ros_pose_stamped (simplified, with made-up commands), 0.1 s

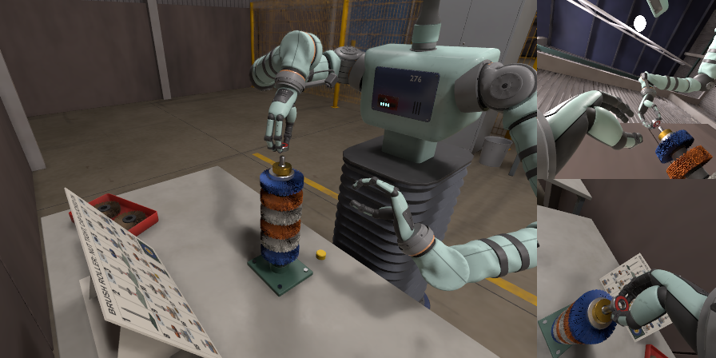R 538 -7 363, -1 0 -100, 94 34 -1, 23, tips 13 21 104, 20 56 105, 5 56 105. L 473 155 291, 37 -93 0, 0 0 -100, 29, tips 13 -19 105, 21 -60 105, 6 -60 105. Base. Camera 914 438 585, -54 -70 -46, -79 61 0
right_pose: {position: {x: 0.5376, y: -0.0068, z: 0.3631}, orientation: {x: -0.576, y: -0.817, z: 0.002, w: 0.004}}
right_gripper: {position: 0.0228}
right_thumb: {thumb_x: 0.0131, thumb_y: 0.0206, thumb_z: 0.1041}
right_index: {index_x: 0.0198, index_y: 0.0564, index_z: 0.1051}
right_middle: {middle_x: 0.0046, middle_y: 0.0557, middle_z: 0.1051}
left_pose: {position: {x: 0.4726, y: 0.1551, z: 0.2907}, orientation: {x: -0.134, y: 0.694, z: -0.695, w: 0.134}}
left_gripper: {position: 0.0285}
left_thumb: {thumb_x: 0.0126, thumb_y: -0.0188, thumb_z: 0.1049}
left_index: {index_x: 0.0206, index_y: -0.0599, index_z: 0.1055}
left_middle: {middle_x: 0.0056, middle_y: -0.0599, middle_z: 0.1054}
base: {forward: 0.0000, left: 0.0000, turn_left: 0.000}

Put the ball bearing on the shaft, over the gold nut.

right_pose: {position: {x: 0.5369, y: -0.0062, z: 0.3610}, orientation: {x: -0.576, y: -0.817, z: 0.001, w: 0.002}}
right_gripper: {position: 0.0083}
right_thumb: {thumb_x: 0.0155, thumb_y: 0.0444, thumb_z: 0.0961}
right_index: {index_x: 0.0182, index_y: 0.0446, index_z: 0.1013}
right_middle: {middle_x: 0.0045, middle_y: 0.0446, middle_z: 0.1008}
left_pose: {position: {x: 0.4726, y: 0.1555, z: 0.2909}, orientation: {x: -0.134, y: 0.694, z: -0.694, w: 0.134}}
left_gripper: {position: 0.0284}
left_thumb: {thumb_x: 0.0129, thumb_y: -0.0181, thumb_z: 0.1049}
left_index: {index_x: 0.0205, index_y: -0.0599, index_z: 0.1055}
left_middle: {middle_x: 0.0056, middle_y: -0.0598, middle_z: 0.1054}
base: {forward: -0.0001, left: 0.0000, turn_left: 0.000}
